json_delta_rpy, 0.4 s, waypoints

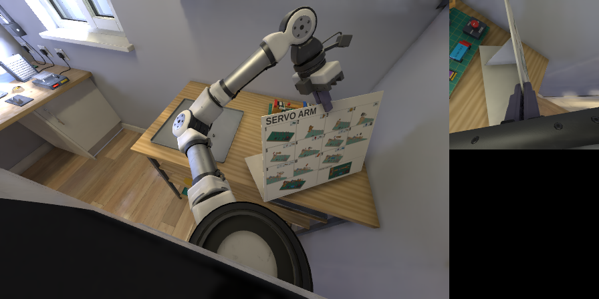R 671 -145 293, -7 -66 -75, -70 -50 50, 3. Base. Head 18 54. Camera 240 23 573, 56 18 -81, 31 -95 0

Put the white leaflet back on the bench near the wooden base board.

{"arm": {"position": {"x": 37.3, "y": -2.8, "z": -8.1}, "rotation": {"roll": 0.1, "pitch": -0.3, "yaw": -17.2}, "grip": 0.00}}
